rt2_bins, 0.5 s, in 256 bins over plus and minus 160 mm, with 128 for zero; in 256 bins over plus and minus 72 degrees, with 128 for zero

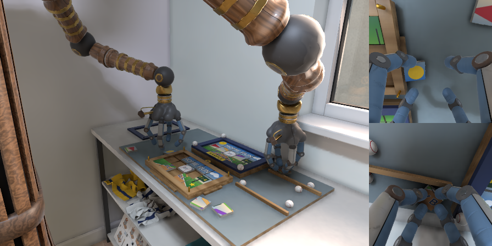R 761 -201 37, 8 3 -100, 52 85 6, 26, tips 0 -22 179, 24 1 180, 0 24 179, -23 0 179. L 499 204 58, 0 0 -100, -70 71 0, 78, tips 0 49 179, 49 0 178, 0 -49 178, -49 0 178. Base. Camera -49 -713 488, 55 78 -31, 82 -58 0

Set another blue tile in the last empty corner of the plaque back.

0 128 128 128 128 128 128 255 128 137 122 113 128 119 128 114 120 142 128 119 128 128 127 128 128 128 153 128 128 128 128 128 128 128 128 128 128 128 128 128 128 128
